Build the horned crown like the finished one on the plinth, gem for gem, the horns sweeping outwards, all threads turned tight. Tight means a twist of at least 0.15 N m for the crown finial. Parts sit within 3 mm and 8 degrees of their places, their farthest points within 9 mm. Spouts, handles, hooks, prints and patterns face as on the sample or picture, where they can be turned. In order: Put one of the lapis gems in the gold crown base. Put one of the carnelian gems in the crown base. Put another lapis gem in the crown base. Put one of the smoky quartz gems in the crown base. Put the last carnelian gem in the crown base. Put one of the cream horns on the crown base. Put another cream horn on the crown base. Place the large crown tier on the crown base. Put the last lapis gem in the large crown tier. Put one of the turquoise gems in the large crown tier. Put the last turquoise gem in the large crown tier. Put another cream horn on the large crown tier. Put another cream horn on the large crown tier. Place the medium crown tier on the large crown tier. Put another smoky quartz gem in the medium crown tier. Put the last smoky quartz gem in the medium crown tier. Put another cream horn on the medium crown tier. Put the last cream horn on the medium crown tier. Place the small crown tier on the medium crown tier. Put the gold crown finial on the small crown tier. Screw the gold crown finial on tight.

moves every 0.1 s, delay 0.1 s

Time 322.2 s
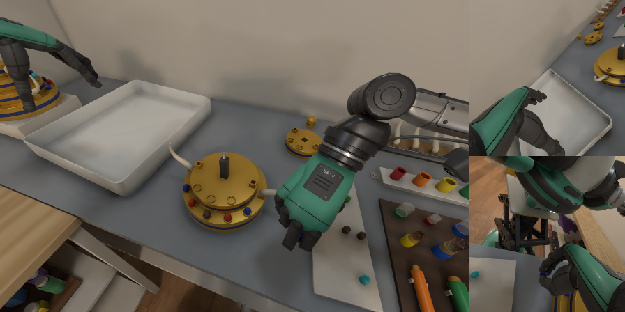C545 R524573283500600499432500427005t515536624i524554625m507557625r490541557l479540552e611530272 L418542336500600500444500417096t515512623i521394624m504394625r487393622l472396602e378520241 E497531

R454489523e461496537
R458490521t502510497r499501499l500501499e463496530
R463491519e468496523
R468493517e470496519
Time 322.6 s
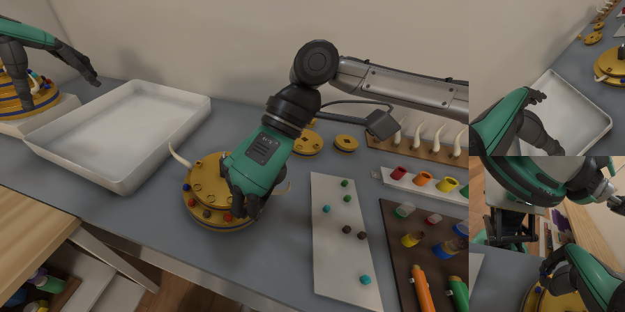C545 R506568292500600499432500427005t515536624i524554625m507557625r490542556l478542551e596528285 L418542336500600500444500417096t515512623i521394624m504394625r487393622l472396602e378519241 E497531

R468497517e470498517
R465501518e466499517
R470507515
R482514509
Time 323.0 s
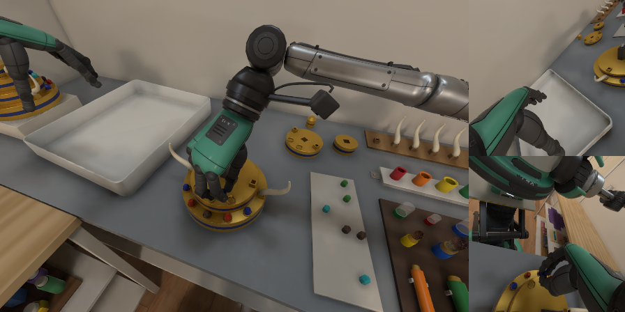C545 R492567299500600499432499427005t516536624i524554625m507557625r490542556l478542551e583528292 L418542336500600500444500417096t515512623i521394624m504394625r487393622l472396602e378520241 E497531

R494514503
hold
hold
R500500499
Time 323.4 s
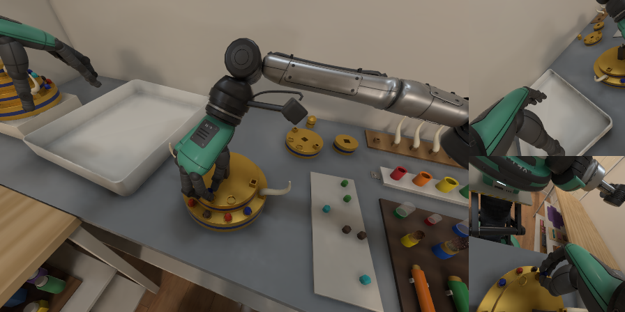C545 R490571301500600499432499427005t516536624i524554625m507557625r490542556l478542551e581529293 L418542335500600500444500417096t515512623i521394624m504394625r487393622l472396602e378519241 E497531

hold
R500500500
hold
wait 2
R501503500
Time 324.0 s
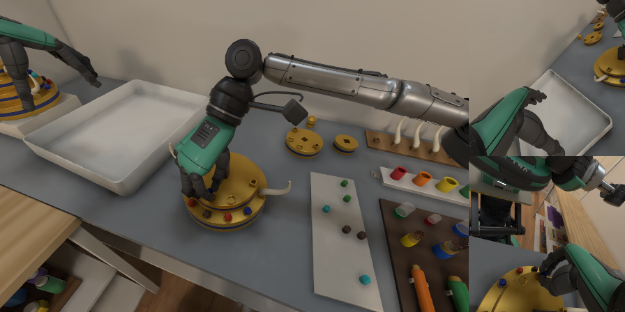C545 R490572301500600500432499427005t516536624i524554625m507557625r490542556l478542551e581529293 L418542336500600500444500417096t515512623i521394624m504394625r487393622l472396602e378519241 E497531

R501506500
R501507500
R500506500
R500506499
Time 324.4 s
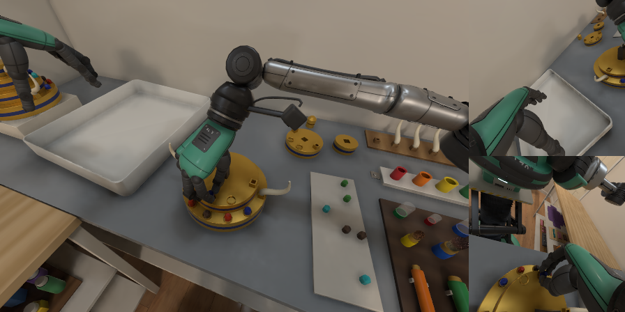C545 R490574301500600500432499427005t516536624i524554625m507557625r490542556l478542551e582531292 L418542335500600500444500417096t515512623i521394624m504394625r487393622l472396602e378519241 E497531

R500505499t501508498i499496499m499496499r500501500
Rt500503500i500499500m500499500
R501501500t500499500i500501500m500501500r500499500
R500500500t500499500i500501500m501502500r500499500
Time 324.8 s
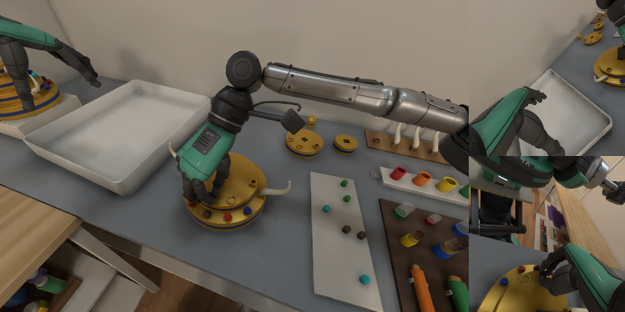C545 R490575301499600500432499427006t516535625i525555626m506557625r490542556l478542551e582531293 L418542336500600500444500417096t515512623i521394624m504394625r487393622l472396602e378520242 E497531

Rt500498500i500502500m500503500
Rt500498500i500502500m500503500
Rt500496499i500504499m500504500
Rt500498499m500504500
Rt500499500i500503500m500502500r500500501l500500501
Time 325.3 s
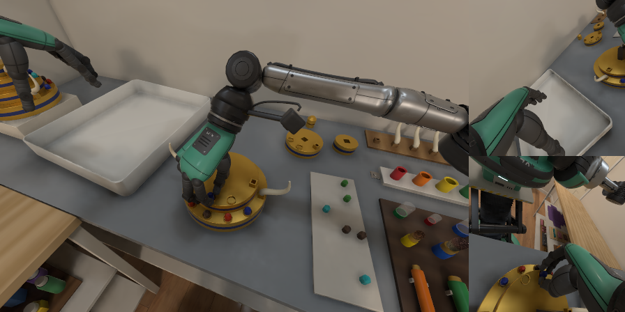C545 R490575301500600500432499427013t516532624i525558625m506561625r490542556l478542551e582531292 L418542335500600500444500417096t515512623i521394624m504394625r487393622l472396602e378519241 E497531

Ri499504500r500500503l500498504
R501497500i499502501m500500501r500499510l501497509
R501491500i499501500
R501489500t500505500i500495500m500496500r500499506
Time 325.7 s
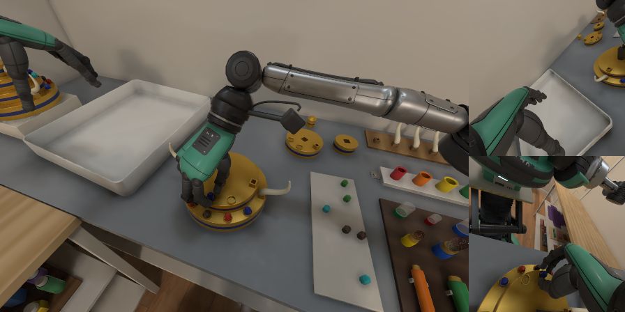C545 R490575301500600499432499427016t515531624i524562625m506562625r490541560l478540555e582531292 L418542335500600500444500417096t515512623i521394624m504394625r487393622l472396602e378519241 E497531

R500492500t500503499i500498499m500499499
Rt500507498i500497499m500497498r500500498l500500499
R500499500t499500500i500501500m500500501r501500500l501500500
Rt500502500i500498500m500498500r500500499l500500499
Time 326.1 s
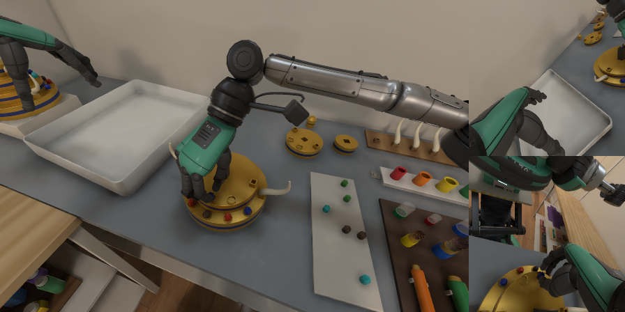C545 R490572301500600500432499427009t515536623i524559625m506560625r490540565l479539559e582530292 L418542335500600500444500417096t515512623i521394624m504394625r487393622l472396602e378519241 E497531

Rt500497501i500500501m500500501r500500501l500500501
Rt500502501i500496500m500496500
R500501500t500501500i499500500m500499500l501500500
Rt500501500i500498500m500498500
Rt500501500
